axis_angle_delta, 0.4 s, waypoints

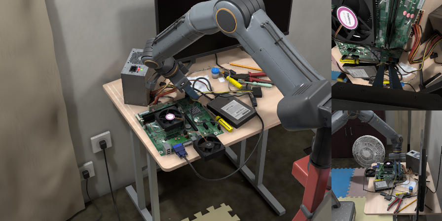R 728 58 43, -1 -52 -85, 100 -2 1, 15. Camera -564 814 1312, 67 -33 -67, -48 -88 -4

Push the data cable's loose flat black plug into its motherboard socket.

position: 0.0 -0.1 -0.2; rotation: -0.95 0.29 -0.06 1.7; gripper: 0.0
